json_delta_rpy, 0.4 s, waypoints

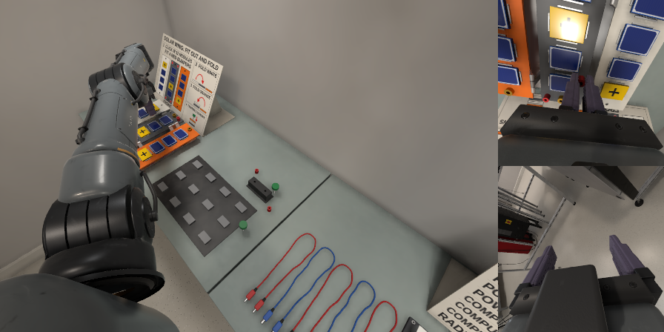R -417 -257 949, -78 -20 -59, 15 86 -49, 94. L 34 923 874, 0 0 -100, -41 91 -1, 12. Base. Head 72 52. Camera 184 72 1462, 20 59 -78, 95 -32 0

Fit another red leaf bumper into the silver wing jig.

{"right": {"position": {"x": 0.2, "y": -0.1, "z": 0.0}}, "left": {"position": {"x": 0.3, "y": 0.0, "z": 0.0}, "rotation": {"roll": 0.0, "pitch": 0.0, "yaw": 0.2}, "grip": 0.00}, "base": {"forward": 11.6, "left": 5.8, "turn_left": 0.0}}
